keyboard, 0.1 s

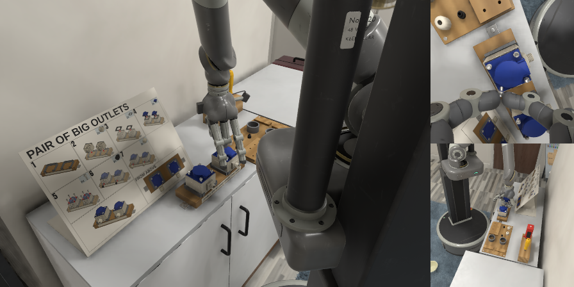R 6 553 782, 0 100 0, 39 0 -92, 1, tips 0 -15 158, 30 107 171, 0 10 160, -30 104 172. Base. Camera 674, 0 58 81, 100 1 0

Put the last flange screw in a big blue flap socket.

> a2 f2 x1
